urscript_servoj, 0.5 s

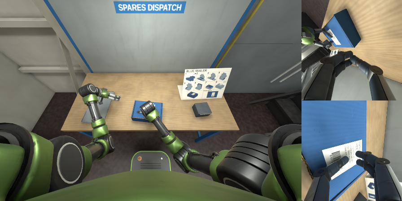R joints -38 3 105 -2 -106 44, 487 11 902, 67 -7 -74, 74 -8 67, 16, tips 0 -16 145, 12 18 147, -12 18 147. L joints 23 11 104 22 -92 -133, 552 266 983, 10 -74 -66, 63 56 -53, 0, tips 0 4 145, 12 -6 146, -12 -4 147. Torso joints 677. Base. Head 0 58. Camera 102 2 1668, 53 0 -85, 0 -100 0
servoj([-0.6650, 0.0460, 1.8396, -0.0269, -1.8569, 0.7694]) # right
rq_move(222) # right
set_thumb([0.000, -0.016, 0.145]) # right
set_index([0.012, 0.018, 0.147]) # right
set_middle([-0.012, 0.018, 0.147]) # right
servoj([0.3998, 0.1979, 1.8141, 0.3865, -1.5987, -2.3159]) # left
rq_move(255) # left
set_thumb([0.000, 0.004, 0.145]) # left
set_index([0.012, -0.006, 0.146]) # left
set_middle([-0.012, -0.004, 0.147]) # left
set_torso([0.677])
set_base([0.000, 0.000, 0.0000])
set_head([0.0011, 1.0114])

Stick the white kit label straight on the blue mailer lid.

servoj([-0.5472, 0.0805, 1.7912, -0.0205, -1.8450, 0.6533]) # right
rq_move(206) # right
set_thumb([0.000, -0.023, 0.147]) # right
servoj([0.3972, 0.2025, 1.8054, 0.3834, -1.5962, -2.3166]) # left
rq_move(254) # left
set_thumb([0.000, 0.001, 0.144]) # left
set_index([0.012, -0.005, 0.146]) # left
set_middle([-0.012, -0.002, 0.145]) # left
